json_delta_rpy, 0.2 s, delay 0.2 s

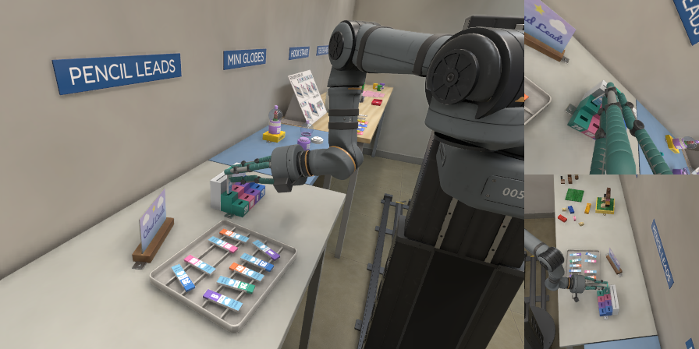R -17 -564 941, 1 -94 -34, -1 -34 94, 23. Base. Camera 639 -190 1293, -83 -36 -43, -43 90 5

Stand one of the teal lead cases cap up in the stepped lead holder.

{"arm": {"position": {"x": 0.3, "y": 0.2, "z": -8.2}, "grip": 0.15}}
